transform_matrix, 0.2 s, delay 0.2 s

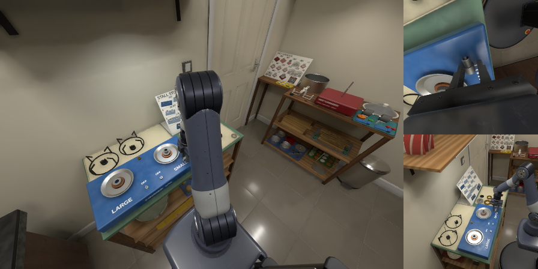R 407 -117 88, 0 19 -98, -100 4 1, 31. Base. Camera 3 101 729, 54 -46 -71, -64 -76 0
matrix: -0.040 -0.999 0.002 0.407 -0.982 0.039 0.186 -0.117 -0.186 0.005 -0.982 0.088; gripper: 0.031
base: 0.000 0.000 0.000

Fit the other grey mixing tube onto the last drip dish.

matrix: -0.035 -0.999 -0.022 0.407 -0.923 0.041 -0.383 -0.111 0.384 0.007 -0.923 0.087
